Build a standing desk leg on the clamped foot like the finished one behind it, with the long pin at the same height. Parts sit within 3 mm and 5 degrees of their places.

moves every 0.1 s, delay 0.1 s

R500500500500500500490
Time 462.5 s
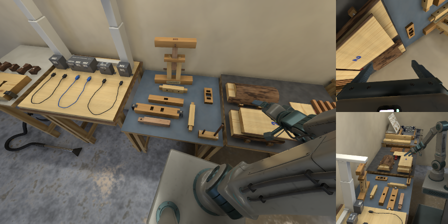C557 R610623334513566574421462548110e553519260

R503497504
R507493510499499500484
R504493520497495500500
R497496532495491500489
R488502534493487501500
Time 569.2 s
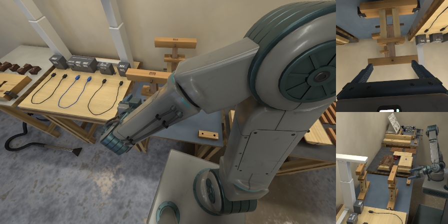C557 R474603336513539591401499515110e534524285

hold
hold
hold
hold
hold
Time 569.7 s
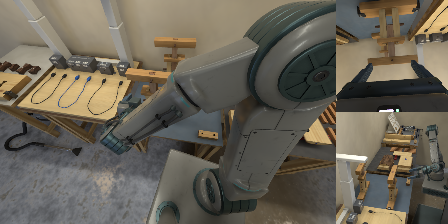C557 R474603336513539591401499515110e534524285

done
